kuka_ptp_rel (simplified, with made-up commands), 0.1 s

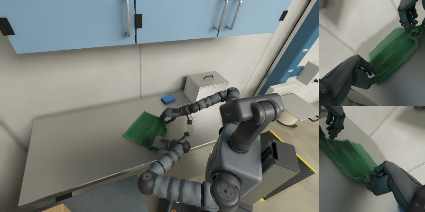R joints 65 90 -86 131 27 -31 54, 424 -248 31, 32 3 -95, 89 34 31, 11, tips 16 34 124, 21 59 126, 4 60 125, -13 58 122, -28 62 109. L joints 80 14 -102 125 20 -100 98, 405 -38 31, 32 3 -95, -93 18 -31, 9, tips 15 -35 124, 21 -58 127, 4 -60 125, -13 -60 122, -28 -62 110. Torso joints 678. Camera 229 466 860, 24 -69 -68, -92 -39 7

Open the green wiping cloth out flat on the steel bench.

R: PTP_REL {A1 0.43, A2 0.23, A3 0.50, A4 0.35, A5 2.65, A6 -0.77, A7 -1.85}
R: GRIP(22.6)
R: SET_thumb({thumb_x 0.0, thumb_y 1.1, thumb_z 0.2})
R: SET_middle({middle_x 0.0, middle_y -1.5, middle_z 0.0})
R: SET_little({little_x -0.2, little_y -1.2, little_z -0.5})
L: PTP_REL {A1 0.09, A2 0.23, A3 0.92, A4 0.33, A5 1.27, A6 -0.02, A7 -0.26}
L: GRIP(22.4)
L: SET_thumb({thumb_x 0.4, thumb_y -2.1, thumb_z -0.3})
L: SET_index({index_x -0.1, index_y 2.9, index_z -0.4})
L: SET_middle({middle_x -0.1, middle_y 2.2, middle_z 0.0})
L: SET_ring({ring_x 0.0, ring_y 0.9, ring_z -0.1})
L: SET_little({little_x 0.3, little_y 0.9, little_z -0.1})
